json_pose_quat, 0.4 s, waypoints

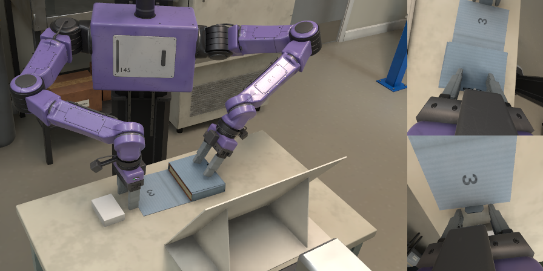R 534 -48 12, 0 0 -100, 90 43 0, 60. L 442 174 50, 19 -46 -87, -93 -38 0, 56. Camera 1600 -54 1010, -80 15 -58, 11 99 10
{"right": {"position": [0.534, -0.048, 0.012], "rotation": [0.001, 0.535, 0.845, 0.000], "gripper": 0.060}, "left": {"position": [0.442, 0.174, 0.050], "rotation": [0.141, 0.802, -0.540, 0.213], "gripper": 0.056}}

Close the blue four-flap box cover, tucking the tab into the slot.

{"right": {"position": [0.532, -0.043, 0.012], "rotation": [0.007, 0.539, 0.842, 0.023]}, "left": {"position": [0.442, 0.174, 0.045], "rotation": [0.142, 0.802, -0.540, 0.214]}}
